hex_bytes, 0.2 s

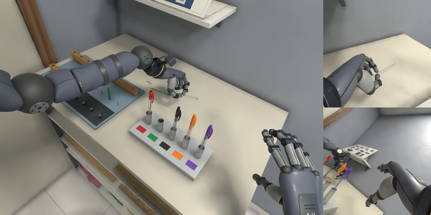R 257 372 216, -6 43 90, -3 -90 43, 96, tips 15 -12 123, 21 106 124, 4 106 125, -13 107 122, -28 104 102. L 118 495 532, 39 85 -35, -66 0 -75, 0, tips 18 -36 106, 19 -55 108, 6 -44 65, -10 -43 58, -22 -41 53. Base. Camera 553, 6 72 69, 100 -8 0

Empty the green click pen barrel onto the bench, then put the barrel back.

8008008008008008000008008008008008008008008008008008008008008008008387FA8488047AC801FFF800800800800800800800800800800800800800800800800800800
